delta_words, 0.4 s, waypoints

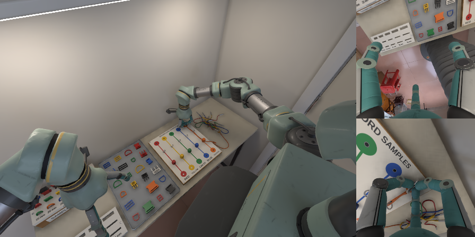R 30 762 667, 0 100 0, 49 0 87, 3, tips 0 -13 133, 6 5 132, -7 4 132. L -206 467 136, 0 100 0, 62 0 78, 142, tips 0 82 147, 71 -41 147, -71 -41 147. Base. Camera 1537, 0 73 69, 100 1 0

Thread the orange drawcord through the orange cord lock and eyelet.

R down 1 cw 1 open 10t500495500i504502500m496502500 L right 0 B500500500
